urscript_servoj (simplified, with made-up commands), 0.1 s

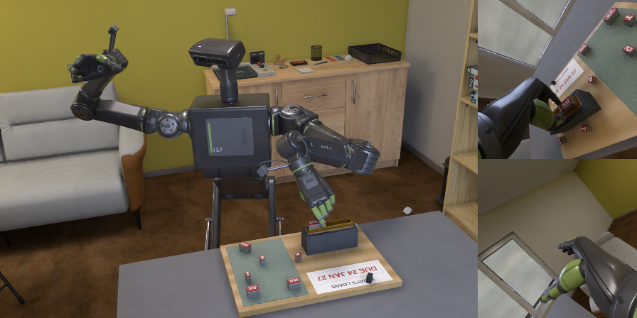R joints 16 102 45 125 67 -62 131, 381 -316 525, 83 55 -2, 54 -81 22, 96, tips 15 -12 123, 21 106 124, 4 106 125, -13 107 122, -28 104 102. L joints 77 44 -58 107 42 -114 50, 517 282 111, -8 31 -95, -96 -28 -1, 9, tips 15 -29 124, 16 -62 125, 6 -45 62, -10 -43 55, -22 -42 51. Torso joints 292. Base. Camera 1630 185 820, -90 -9 -42, -7 100 -6
right: servoj([0.2813, 1.7839, 0.7829, 2.1780, 1.1753, -1.0803, 2.2951])
right: rq_move(0)
right: set_thumb([0.015, -0.012, 0.123])
right: set_index([0.021, 0.106, 0.124])
right: set_middle([0.004, 0.106, 0.125])
right: set_ring([-0.013, 0.107, 0.122])
right: set_little([-0.028, 0.104, 0.102])
left: servoj([1.3454, 0.7689, -1.0207, 1.8665, 0.7326, -1.9820, 0.8790])
left: rq_move(230)
left: set_thumb([0.015, -0.029, 0.124])
left: set_index([0.016, -0.062, 0.125])
left: set_middle([0.006, -0.045, 0.062])
left: set_ring([-0.010, -0.043, 0.055])
left: set_little([-0.022, -0.042, 0.051])
set_torso([0.292])
set_base([0.000, 0.000, 0.0000])

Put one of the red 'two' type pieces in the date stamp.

left: servoj([1.4235, 0.7621, -1.0885, 1.8336, 0.7797, -1.9703, 0.9064])
left: rq_move(208)
left: set_thumb([0.015, -0.024, 0.124])
left: set_index([0.015, -0.069, 0.125])
left: set_middle([0.006, -0.044, 0.067])
left: set_ring([-0.010, -0.041, 0.059])
left: set_little([-0.022, -0.040, 0.054])
set_base([0.000, 0.000, 0.0001])
